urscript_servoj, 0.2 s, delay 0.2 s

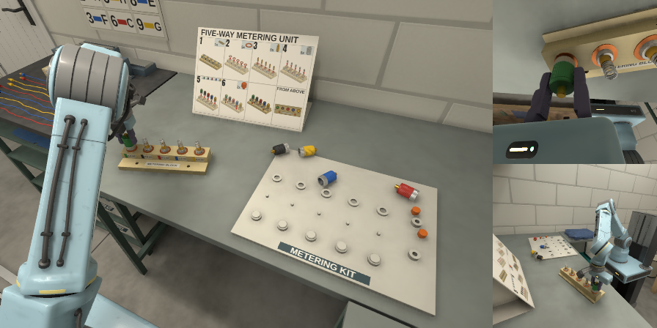R joints -8 45 39 86 -51 70 -162, 553 301 77, 1 0 -100, 30 -95 0, 29. Torso joints 445. Base. Camera 118 -313 599, 63 33 -70, 42 -91 -5
servoj([-0.1431, 0.7908, 0.6862, 1.4967, -0.8924, 1.2219, -2.8213])
rq_move(154)
set_torso([0.445])
set_base([0.000, 0.000, 0.0000])

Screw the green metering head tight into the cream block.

servoj([-0.2300, 0.7361, 0.5413, 1.5283, -0.7491, 1.1571, -2.0971])
rq_move(186)
